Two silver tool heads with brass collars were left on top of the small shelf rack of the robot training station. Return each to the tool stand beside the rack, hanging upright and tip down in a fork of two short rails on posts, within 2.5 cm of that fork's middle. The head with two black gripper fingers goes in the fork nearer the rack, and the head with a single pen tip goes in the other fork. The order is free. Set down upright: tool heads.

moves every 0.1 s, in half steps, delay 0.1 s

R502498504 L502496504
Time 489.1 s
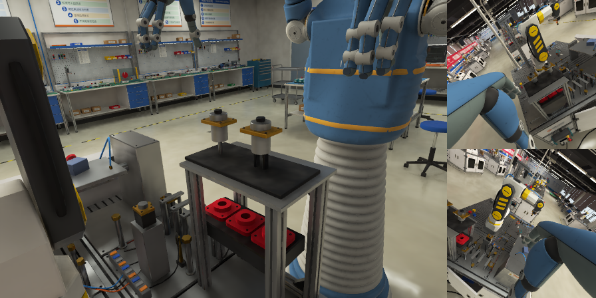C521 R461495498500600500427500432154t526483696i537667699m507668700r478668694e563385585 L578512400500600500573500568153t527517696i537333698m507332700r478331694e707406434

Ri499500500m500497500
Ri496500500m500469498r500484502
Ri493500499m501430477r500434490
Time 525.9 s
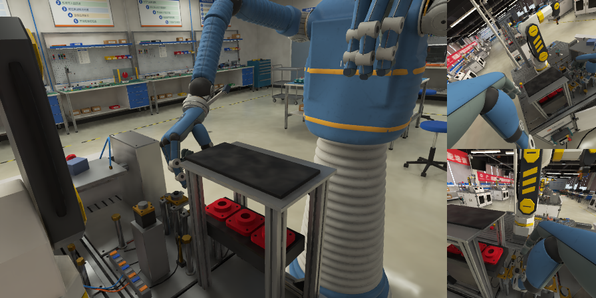C521 R477585437527588460426492433044t526527698i527623700m511570620r482565606e515448558 L578512400500600500573500568153t527517696i537333698m507332700r478331694e708406435

R562418584e499412564
R559422584e493422572
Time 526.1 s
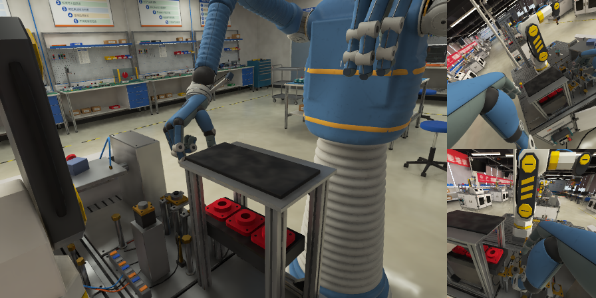C521 R480576444526588460426491433044t526527698i527623700m511570620r482565606e519437560 L579512400500600500573500568153t527517696i537333698m507332700r478331694e708406435

R555432574505496494500e488440573
R544444561
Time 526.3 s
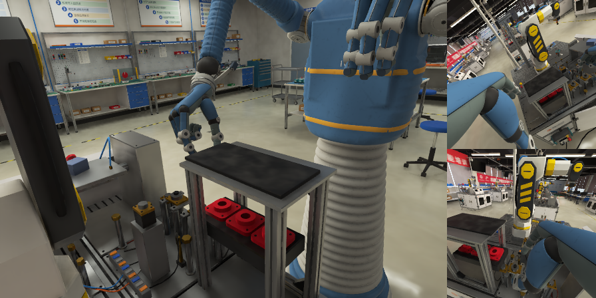C521 R483571450526588460426491433044t526527698i527623700m511570620r482565606e521432562 L579512400500600500573500568153t527517696i537333698m507332700r478331694e707406435

R534468535
R520484517
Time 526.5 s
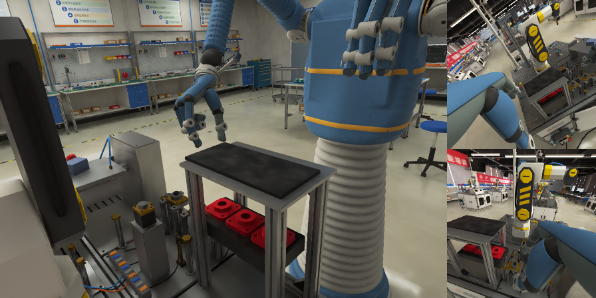C521 R487565457526588460426492434044t526527698i527623700m511570620r482565606e523424568 L578512400500600500573500568153t527517696i537333698m507332700r478331694e707406435

hold
hold
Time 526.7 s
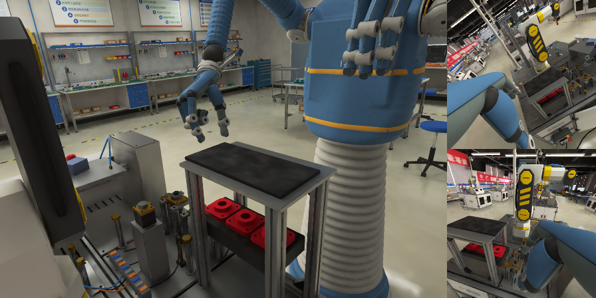C521 R489564458527588461426493433044t526527698i527623700m511570620r482565606e522424570 L579512400500600500573500568153t527517696i537333698m507332700r478331694e707406435

hold
hold
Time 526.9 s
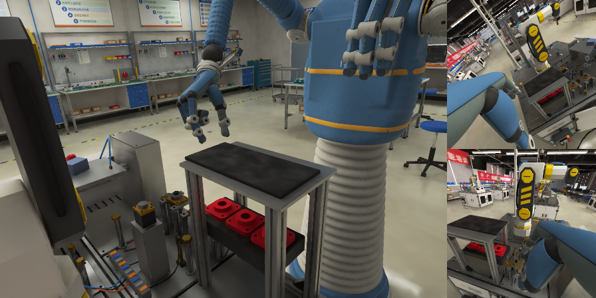C521 R489564457528588462427494432044t526527698i527623700m511570620r482565606e521424570 L578512399500600500573500568153t527517696i537333698m507332700r478331694e707406435

hold
R506496505
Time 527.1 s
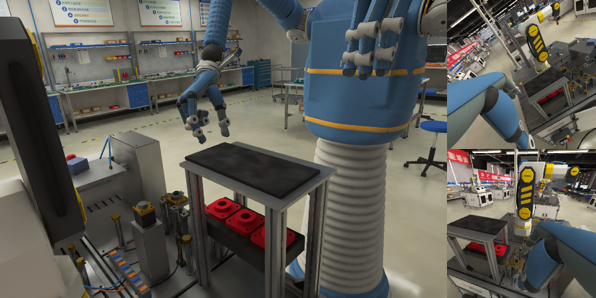C521 R489564458529588462427494432044t526527698i527623700m511570620r482565606e520424571 L578512399500600500573500568153t527517696i537333698m507332700r478331694e707406435

hold
hold
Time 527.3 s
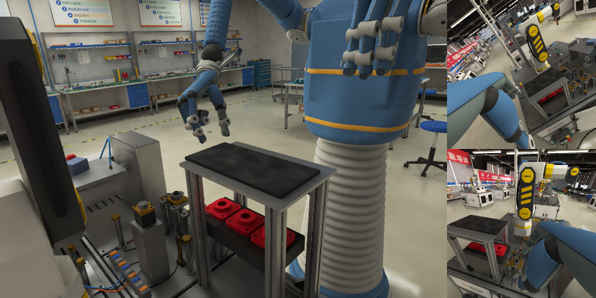C521 R489564458529588462427494432044t526527698i527623700m511570620r482565606e520424571 L579512400500600500573500568153t527517696i537333698m507332700r478331694e708406435

hold
hold
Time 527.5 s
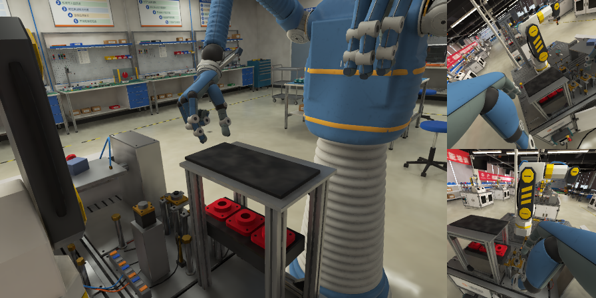C521 R489564458529588462427494432044t526527698i527623700m511570620r482565606e520424571 L579512400500600500573500568153t527517696i537333698m507332700r478331694e707406435

hold
hold
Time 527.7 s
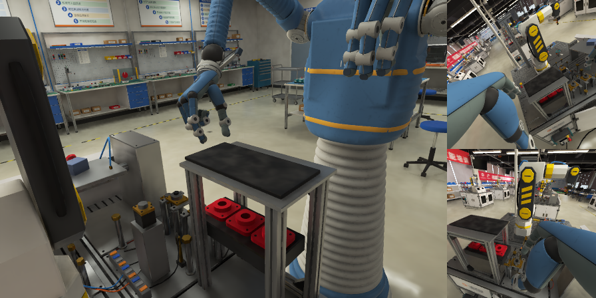C521 R489564458529588462427494432044t526527698i527623700m511570620r482565606e520424571 L578512399500600500573500568153t527517696i537333698m507332700r478331694e707406435

hold
hold
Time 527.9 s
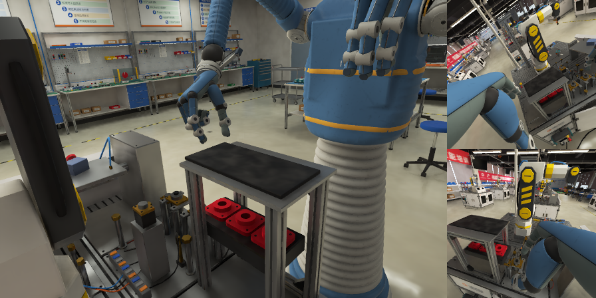C521 R489564458529588462427494432044t526527698i527623700m511570620r482565606e520424571 L578512400500600500573500568153t527517696i537333698m507332700r478331694e708406435

hold
hold
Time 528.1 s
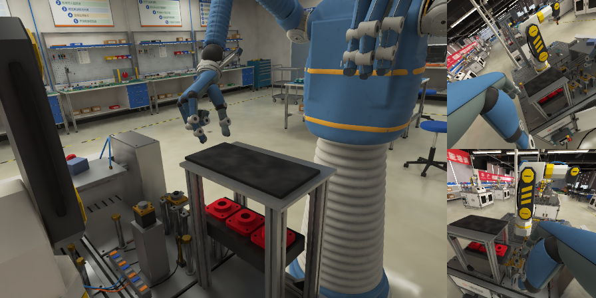C521 R489564458529588462427494432044t526527698i527623700m511570620r482565606e520424571 L579512400500600500573500568153t527517696i537333698m507332700r478331694e707406435

hold
hold
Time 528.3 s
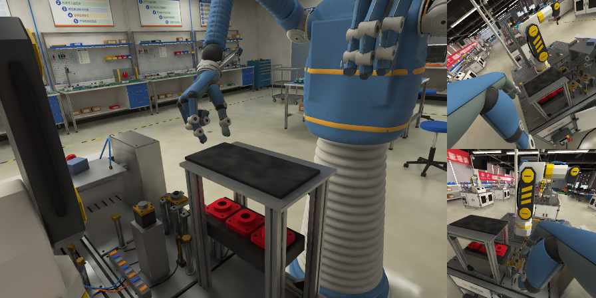C521 R489564458529588462427494432044t526527698i527623700m511570620r482565606e520424571 L579512400500600500573500568153t527517696i537333698m507332700r478331694e707406435

done
